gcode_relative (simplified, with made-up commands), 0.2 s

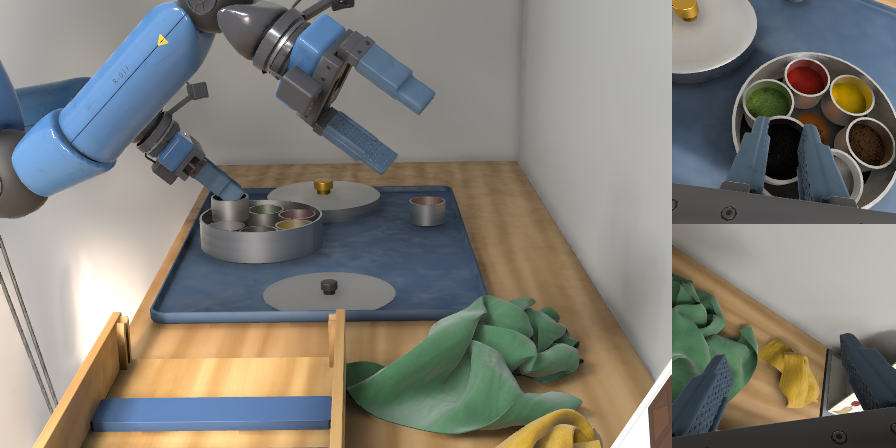R 627 -397 281, 78 -26 -57, 29 -66 69, 94. L 420 162 81, 73 14 -67, 19 -98 0, 28. Camera 546 -1460 491, 2 96 -27, 100 -2 -2

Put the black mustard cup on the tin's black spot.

T2 G91 G1 X-1.5 Y0.5 Z-8.1 A0.0 B0.0 C0.0 S29.6
